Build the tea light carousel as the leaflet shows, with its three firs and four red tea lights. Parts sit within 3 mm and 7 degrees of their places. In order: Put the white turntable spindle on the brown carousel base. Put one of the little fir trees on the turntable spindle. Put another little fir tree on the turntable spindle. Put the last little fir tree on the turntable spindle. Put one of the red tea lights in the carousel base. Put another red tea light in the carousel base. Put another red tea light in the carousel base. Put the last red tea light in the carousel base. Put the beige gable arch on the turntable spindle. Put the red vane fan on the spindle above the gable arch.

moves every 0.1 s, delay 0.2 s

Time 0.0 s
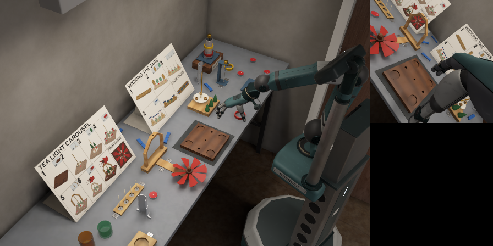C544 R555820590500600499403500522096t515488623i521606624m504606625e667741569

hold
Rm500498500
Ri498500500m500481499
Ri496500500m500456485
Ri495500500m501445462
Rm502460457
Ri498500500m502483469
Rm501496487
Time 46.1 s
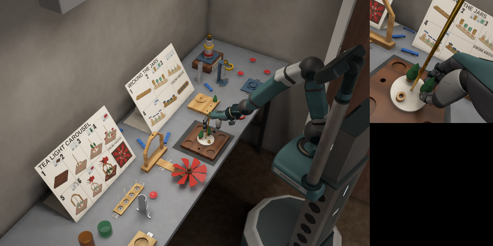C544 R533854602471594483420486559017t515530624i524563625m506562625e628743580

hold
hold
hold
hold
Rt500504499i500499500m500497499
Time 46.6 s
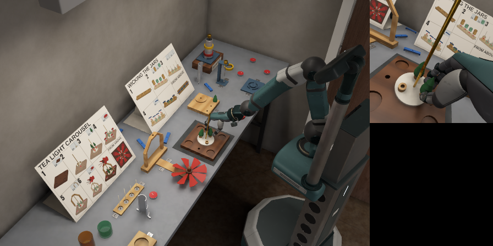C544 R535854601471594483420486558017t515530624i524563625m506562625e629743579

Rt500499500i500501500m500501500
Rt500497500i500503500m500503500
Rt500496500i500505500m500505500
Rt500493500i500508500m500509500
Ri500505500m500507500
Rm500504500
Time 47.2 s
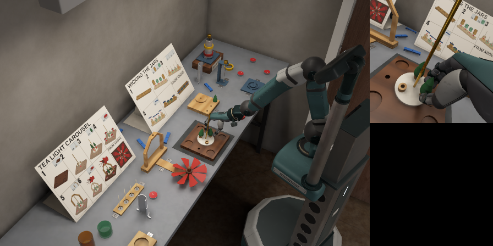C544 R535854601471594483420486558023t515528624i524566625m506565626e629743579

Rt500499500
hold
hold
hold
R504496505501500500500t500499500i500502501m501501500
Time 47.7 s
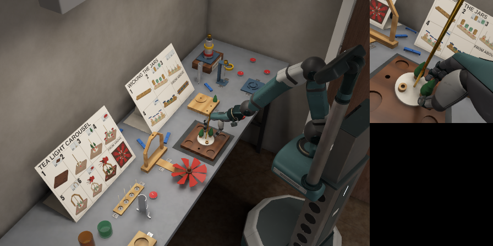C544 R535854601471594483420486558034t515522624i524571625m506572626e629743579

R509491510503500499500
R514486516505500498500
R516484522506500498500
R516484526507500497500
R515485528507500497500
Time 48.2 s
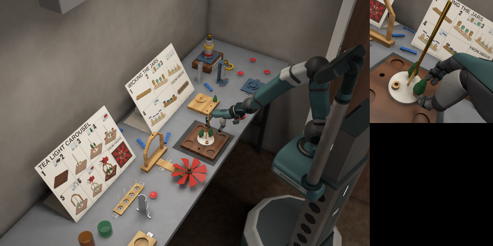C544 R538851604472595487420485557036t515521624i524573626m507573626e634741579

R512487529507500497500
R509489530508500497500
R506491531508499496500
R504493531508499496500
R500496532508499497500
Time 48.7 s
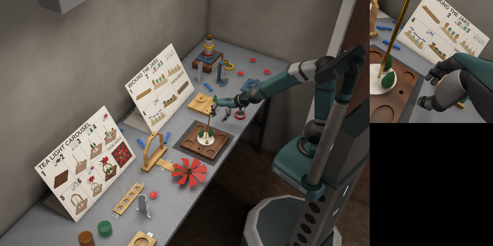C544 R545844618477597499419481555036t515521624i524573626m507573626e642740577

R498498533509498497500
R496499534509497496500
R496500535508498495500
R497502536508498495500
R498504537508498494500
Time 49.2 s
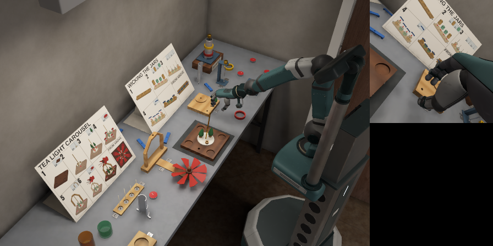C544 R544842637484598514415479549036t515521624i524573626m507573626e636741582

R499506537507498494500
R500508537506498493500
R502509536505498492500
R503509533504498493500
R503508525502499495500
